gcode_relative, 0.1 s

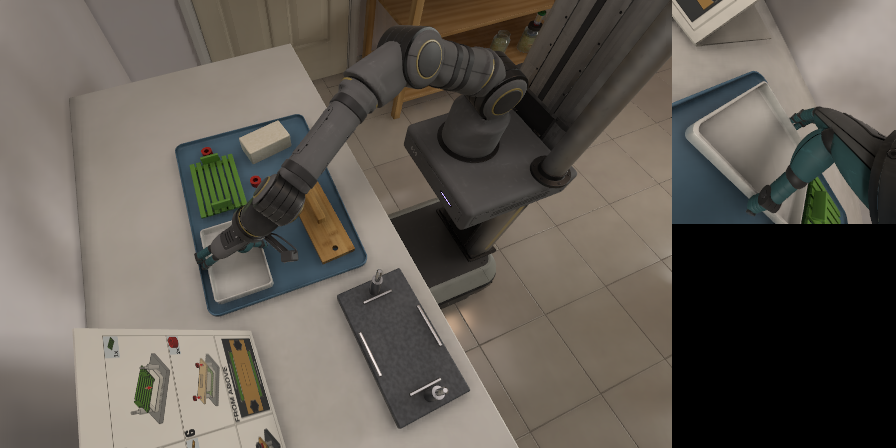R 665 99 24, -1 -24 -97, 100 -2 0, 81, tips 12 -20 98, 17 99 99, 3 98 101. Base. Camera 598 447 674, -19 -45 -87, -92 38 1

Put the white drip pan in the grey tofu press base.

G91 G1 X-7.4 Y8.9 Z15.9
M100 (thumb) 0.0 1.9 1.1
M100 (index) 0.1 -1.3 0.5
